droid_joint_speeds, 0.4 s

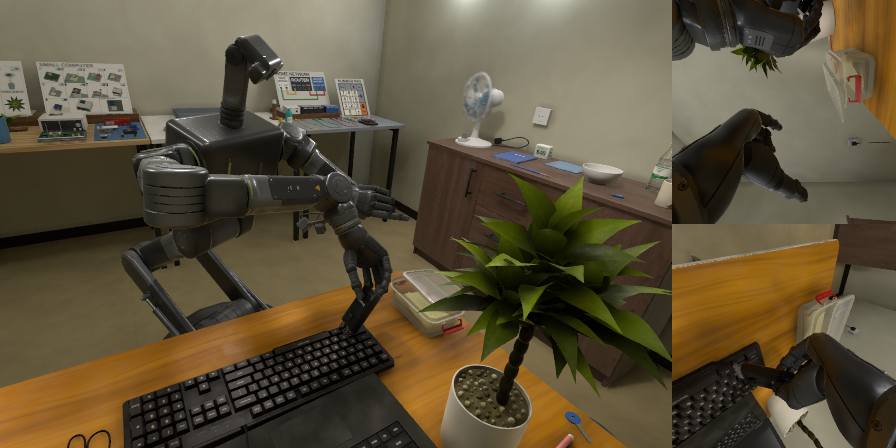R joints 117 30 -104 105 59 -75 -14, 607 -140 88, 53 -65 -54, 34 75 -56, 12, tips 15 32 124, 20 59 126, 4 60 125, -13 60 120, -27 56 110. L joints 65 25 -64 130 -28 -92 -1, 555 103 165, 78 57 -24, -62 70 -35, 66, tips 15 8 124, 16 -102 125, 6 -43 74, -10 -40 66, -21 -39 60. Torso joints 129. Base. Camera 871 -685 535, -48 76 -43, 83 56 6

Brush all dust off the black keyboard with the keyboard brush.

[0.04, -0.19, 0.05, -0.22, 0.09, 0.02, -0.02, 1.00, 0.000, 0.000, 0.000, 0.000, 0.000, 0.000, 0.000, 0.000, 0.000, 0.000, 0.000, 0.000, 0.000, 0.000, 0.000, 0.00, 0.00, 0.00, 0.00, 0.00, 0.00, 0.00, 0.31, 0.000, 0.000, 0.000, 0.000, 0.000, 0.000, 0.000, 0.000, 0.000, 0.000, 0.000, 0.000, 0.000, 0.000, 0.000, 0.001, 0.000, 0.000, 0.000]
